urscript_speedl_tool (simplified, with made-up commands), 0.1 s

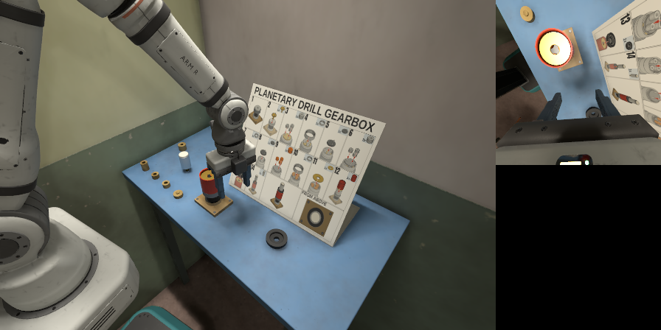R -51 476 496, 0 100 0, 84 0 55, 65. Base. Camera 593, -2 63 78, 100 3 0

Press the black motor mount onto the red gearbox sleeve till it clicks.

speedl(in_tool([-0.210, 0.064, 0.062, 0.02, -0.06, -0.25]), a=5)
rq_move(104)
set_base([0.000, 0.000, 0.00])
